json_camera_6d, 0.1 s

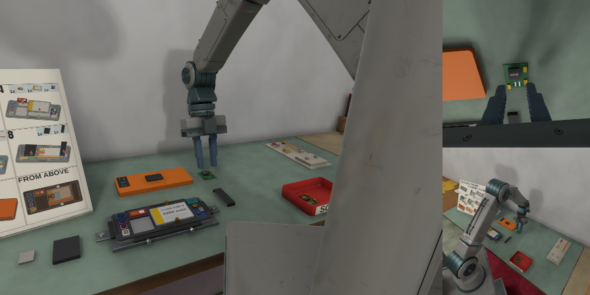R -36 40 724, 8 99 11, 88 -13 45, 27. Base. Camera 325, 5 -94 -34
{"arm": {"position": [-0.036, 0.040, 0.724], "rotation": [-0.463, -0.063, 0.884, 0.882, -0.126, 0.454], "gripper": 0.027}, "base": [0.000, 0.000, 0.000]}

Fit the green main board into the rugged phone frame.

{"arm": {"position": [-0.037, 0.048, 0.727], "rotation": [-0.456, -0.064, 0.888, 0.886, -0.123, 0.446], "gripper": 0.027}, "base": [0.000, 0.000, 0.000]}
